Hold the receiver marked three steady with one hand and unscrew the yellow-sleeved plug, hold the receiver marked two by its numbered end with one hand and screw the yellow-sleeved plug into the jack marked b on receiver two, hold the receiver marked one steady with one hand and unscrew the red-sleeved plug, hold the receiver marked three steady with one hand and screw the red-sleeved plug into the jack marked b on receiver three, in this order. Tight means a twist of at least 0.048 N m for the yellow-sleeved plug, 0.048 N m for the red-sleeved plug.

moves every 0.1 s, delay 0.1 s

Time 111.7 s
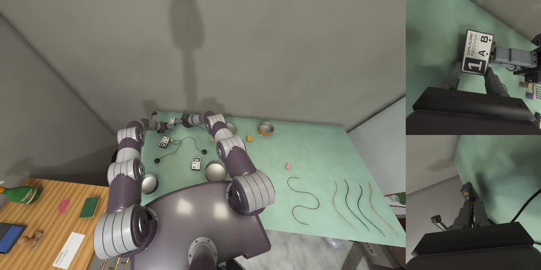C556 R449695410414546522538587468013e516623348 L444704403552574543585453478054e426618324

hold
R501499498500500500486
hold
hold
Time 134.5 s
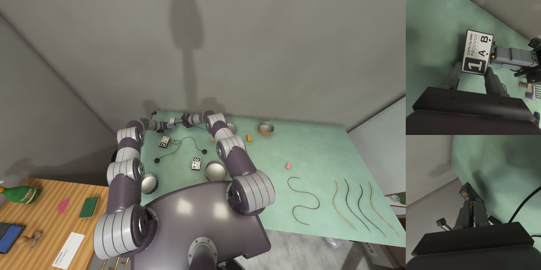C556 R450695410414546522536585461013e516622348 L444704403552574543585452478054e426618324

R500499498500500500486
hold
hold
hold
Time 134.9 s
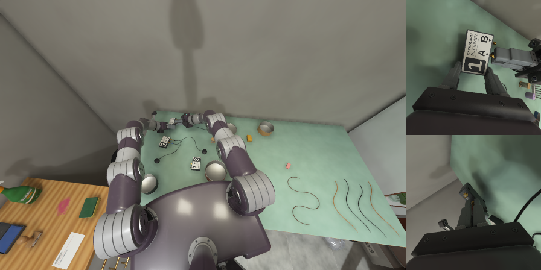C556 R450695410414546522535584460007e516622348 L444704403552574543585452478054e426618324

R501499498504498499500
R501499498520489495500
R501498498538480490500
R500498498545476488500
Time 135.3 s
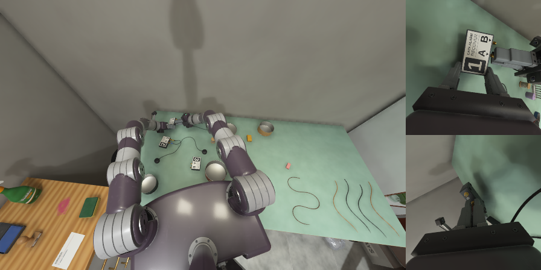C556 R450695410414546522540588474007e516622348 L444704403552574543585452478054e426618324

R500499498546474488500
R501499498547474488500
R501499498547475488500
R501499498547475488500
